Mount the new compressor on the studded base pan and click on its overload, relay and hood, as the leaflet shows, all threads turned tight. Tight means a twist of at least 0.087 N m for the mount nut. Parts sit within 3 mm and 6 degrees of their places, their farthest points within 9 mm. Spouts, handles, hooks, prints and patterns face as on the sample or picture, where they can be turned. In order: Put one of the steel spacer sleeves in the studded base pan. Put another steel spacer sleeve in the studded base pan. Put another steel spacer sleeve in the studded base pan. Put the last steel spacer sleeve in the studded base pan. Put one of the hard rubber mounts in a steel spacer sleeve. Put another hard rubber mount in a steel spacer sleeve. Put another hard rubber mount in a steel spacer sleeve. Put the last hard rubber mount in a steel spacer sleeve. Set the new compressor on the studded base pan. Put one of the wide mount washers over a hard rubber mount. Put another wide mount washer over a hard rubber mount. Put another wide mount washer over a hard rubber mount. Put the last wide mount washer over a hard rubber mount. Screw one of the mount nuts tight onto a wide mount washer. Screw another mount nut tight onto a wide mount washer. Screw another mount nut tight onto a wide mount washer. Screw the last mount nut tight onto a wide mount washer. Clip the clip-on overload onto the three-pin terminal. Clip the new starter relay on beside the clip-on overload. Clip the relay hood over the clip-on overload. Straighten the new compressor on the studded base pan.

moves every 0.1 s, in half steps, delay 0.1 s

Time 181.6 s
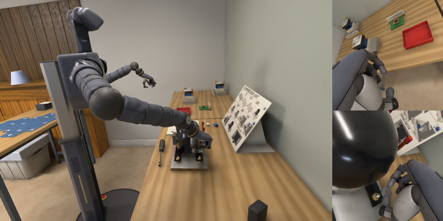C519 R527618435500600500585500553009t516530607i518563608m506545564r490542557l478541552e452535375 L456578637500600500403500476017t517476607i517430608m506457574r490460566l479461559e357555624

hold
R500510500
R500522500500502500500t501503498
R498528499
R499526497
R499522497
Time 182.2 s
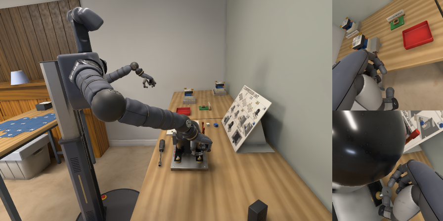C519 R527623434500600500585500552009t517530607i518563608m506545564r490542557l478541552e453537376 L456578637500600500403500476017t517476607i517430608m506457574r490460566l479461559e357555624

R500516500
R502514501
R500512500
R500508500
hold
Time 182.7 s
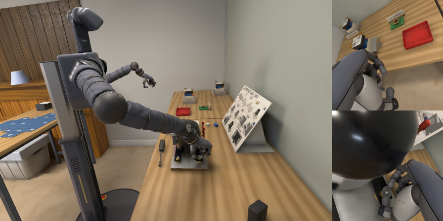C519 R527626434500600500585500552009t517530607i518563608m506545564r490542557l478541552e454538376 L456578637500600500403500476017t517476607i517430608m506457574r490460566l479461559e357555624

hold
hold
Rt500502499i501497499
Rt500499500i500499500
Rt500498500i500502500
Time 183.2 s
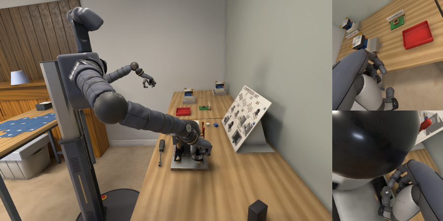C519 R527626434500600500585500552009t517530607i518562608m506545564r490542557l478541552e454538376 L456578637500600500403500476017t517476607i517430608m506457574r490460566l479461559e357555624

Rt500497500i499503500
Rt499495500i499506500m500500501r500500501l500500501
Ri499506500m500499505r500499504l501498503
Rm500499507
Rm500499507l501498503
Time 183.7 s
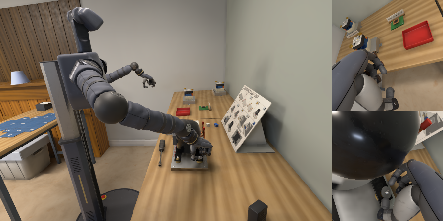C519 R527626434500600500585500552017t516524607i517569608m506544569r490541560l479539555e454538376 L456578637500600500403500476017t517476607i517430608m506457574r490460566l479461559e357555624

Rm500500505r500498503l500499502
Rr500498503
R500496500t501500499r500499503l500500502
R500488500m500500501
R500480500r500500502
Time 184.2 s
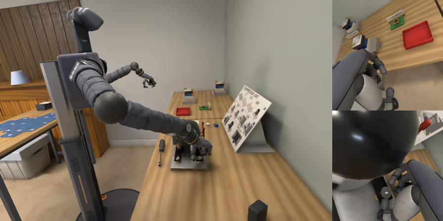C519 R527625434500600500585500552018t517524606i517570608m506543574r490539564l478538558e454538376 L456578637500600500403500476017t517476607i517430608m506457574r490460566l479461559e357555624

R500478500r500501502l501500501
R500484500l500500501
hold
Rl500501501
hold
hold
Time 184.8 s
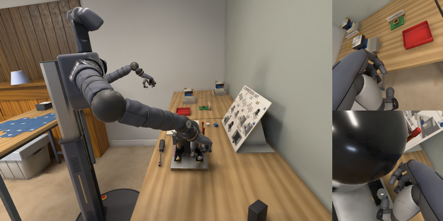C519 R527622434500600500585500552018t517524606i517570608m506543574r490540566l479539560e453537375 L456578637500600500403500476017t517476607i517430608m506457574r490460566l479461559e357555624

R507492503t500498500i500502500
R519482507
R537472511
R552462516
R567450521e539492525
R577444528500502500500
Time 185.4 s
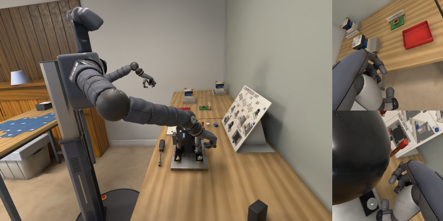C519 R536615437500600500585500552021t517522606i517572608m506543574r490540566l479539560e459536379 L456578637500600500403500476017t517476607i517430608m506457574r490460566l479461559e357555624

R578444546
R568452566
R550464586500502500500
R530476599
R515488607498504499500
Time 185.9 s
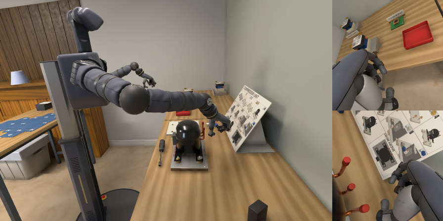C519 R553603454499600500586500551021t517522606i517572608m506543574r490540566l479539560e473537393 L456578637500600500403500476017t517476607i517430608m506457574r490460566l479461559e357555624

R505496611e543508563
R500500611501504498500e541506564
R498500610
R498500612500502500500
R498500612500502500500
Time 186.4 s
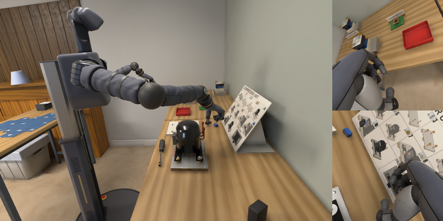C519 R554602483500600500587500549021t517522606i517572608m506543574r490540566l479539560e484540411 L456578637500600500403500476017t517476607i517430608m506457574r490460566l479461559e357554624

R494504610500504500500
R489508608500504500500e524510585
R477518604e516512578
R463530595501502498500e508520571
R448548581
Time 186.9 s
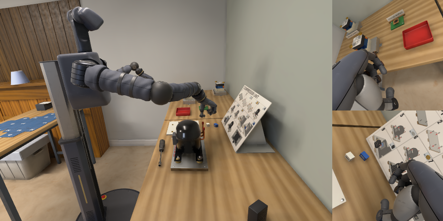C519 R550605512499600500589501546021t517522606i517572608m506543574r490540566l479539560e489544433 L456578637500600500403500476017t517476607i517430608m506457574r490460566l479461559e357554624

R439556568
R430564553
R428564543500502500500
R436558536
R446548530
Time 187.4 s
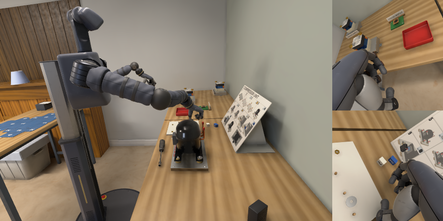C519 R533621527500600500589500545021t517522606i517572608m506543574r490540566l479539560e485555442 L456578637500600500403500476017t517476607i517430608m506457574r490460566l479461559e357554624

R462534519e492518516
R476522513
R490508506
R496504500
hold
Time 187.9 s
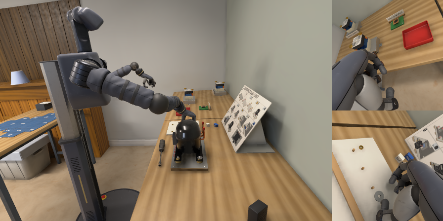C519 R525627532500600500589500545021t517522606i517572608m506543574r490540566l479539560e484558444 L456578637500600500403500476017t517476607i517430608m506457574r490460566l479461559e357554624

hold
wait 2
R500508500
R499520497
R499530497
R499532497
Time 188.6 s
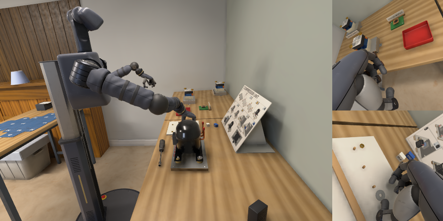C519 R525630531500600500589500545021t517522606i517572608m506543574r490540566l479539560e483560444 L456578637500600500403500476017t517476607i517430608m506457574r490460566l479461559e357554624

R498530499
R500524500
R500512500
hold
Rt499500500
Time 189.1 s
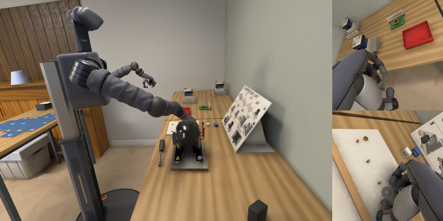C519 R525635531500600500589500545020t517522606i517571607m506543574r490540566l479539560e481562445 L456578637500600500403500476017t517476607i517430608m506457574r490460566l479461559e357554624

hold
Rt500504500i500497501
Ri500496501
hold
Rt500503501i500496501
Ri500496501
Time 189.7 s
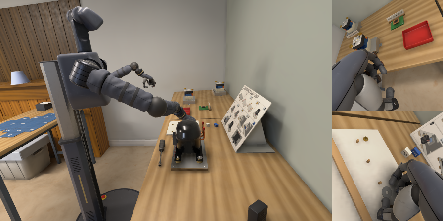C519 R525635531500600500589500545015t517526606i517568607m506543574r490540566l479539560e481562445 L456578637500600500403500476017t517476607i517430608m506457574r490460566l479461559e357554624

Ri500496501
R499506497t501503500i501495501
R501506498t501503500i501495500
Rt501504500i501495500
R498506499t500502500i500498500
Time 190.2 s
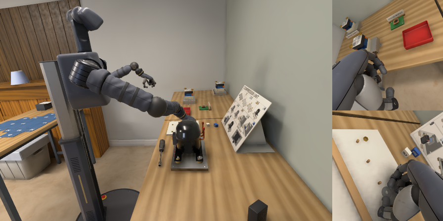C519 R526635531500600500589500545009t518529607i518562608m506543574r490540566l479539560e482562445 L456578637500600500403500476017t517476607i517430608m506457574r490460566l479461559e357554624

Rt500501499i500498499m500500499r500500499l500500499
Rt500503498i500496498m500500497r500500497l500500497
Rl501500497
Rt500504499m500500497r500500497
Rm500500497r500500497l501501498
hold
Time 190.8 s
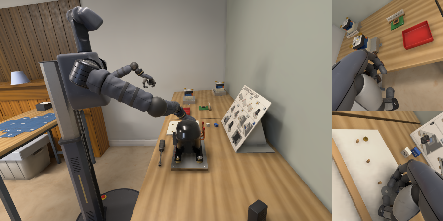C519 R525635531500600500589500545008t517530607i518563608m506543571r490540563l479539557e481562445 L456578637500600500403500476017t517476607i517430608m506457574r490460566l479461559e357554624

Rm500500497r500500497l500500498
Rm500500497r500500497l500500498
hold
Rm500500497r500501498l500501498
hold
R501500498
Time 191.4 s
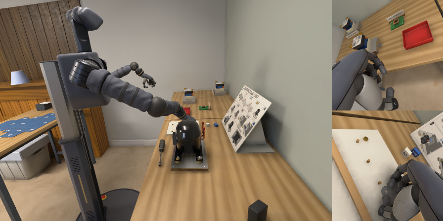C519 R525635531500600500589500545008t517530607i518563608m506544565r490541559l478541553e481562445 L456578637500600500403500476017t517476607i517430608m506457574r490460566l479461559e357554624

R500494500m500501499r500501499
R500488500
R500480500t500503498i501495498r500501499
R501474498t500502498m500500501r500501500
R500470500i501496499m500500502r500500501l500500501e512482494
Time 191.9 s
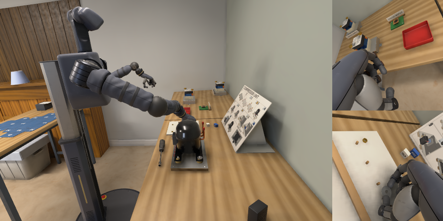C519 R525632531500600500589500545009t517530607i518562608m506544564r490542558l478541552e482561444 L456578637500600500403500476017t517476607i517430608m506457574r490460566l479461559e357554624

R500472500m500500503r500500502
R498478499t500501499l501499502
R500488500
hold
R500500500
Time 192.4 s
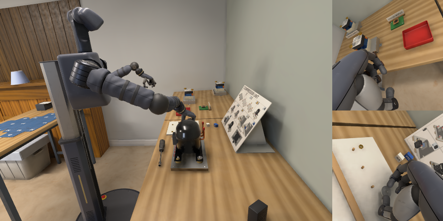C519 R525627531500600500589500545009t517530607i518562608m506544567r490542560l479540554e484558443 L456578637500600500403500476017t517476607i517430608m506457574r490460566l479461559e357554624

hold
hold
hold
R498500499
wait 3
R498490499
R498478499500502500500
R501456498500504500500
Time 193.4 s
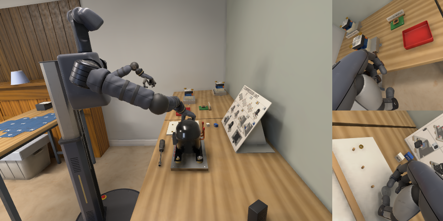C519 R525626531500600500589500545009t517530607i518562608m506544567r490542560l479540554e484558443 L456578637500600500403500476017t517476607i517430608m506457574r490460566l479461559e357554624

R503438499500506500500
R502418501500508500500e517460493
R498406499500508500500
R498396490500508500500
R495400478499508502500
